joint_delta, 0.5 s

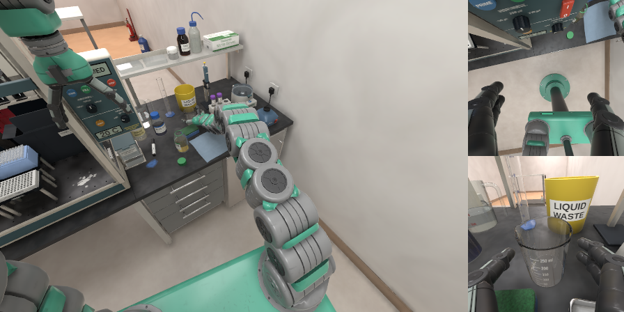R joints -6 25 7 16 -43 -11 115, 995 -139 54, 89 30 -35, 32 -95 0, 97, tips 0 -58 146, 12 57 147, -12 56 147. L joints -6 4 -1 15 2 35 94, 512 150 482, 0 0 -100, -6 -100 0, 126, tips 0 75 145, 12 -74 147, -12 -74 147. Camera 22 -29 768, 61 -25 -76, -37 -93 0

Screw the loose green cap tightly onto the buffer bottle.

R417446571546631516202501t500500500i500500500m500500500
